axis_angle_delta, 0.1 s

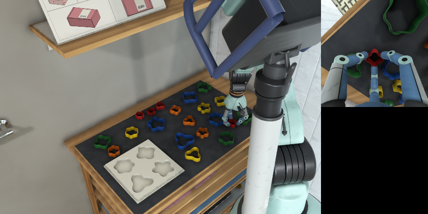R 378 -282 895, 0 0 -100, 89 45 0, 36, tips 0 -26 146, 22 13 146, -23 13 146. Base. Camera -254 628 1823, 62 -49 -62, -64 -77 -3

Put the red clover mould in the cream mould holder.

position: 0.0 0.0 0.5; gripper: 2.1; thumb: 0.0 0.3 -0.1; index: -0.4 -0.1 -0.1; middle: 0.5 -0.3 -0.2
base: 0.0 0.0 0.0
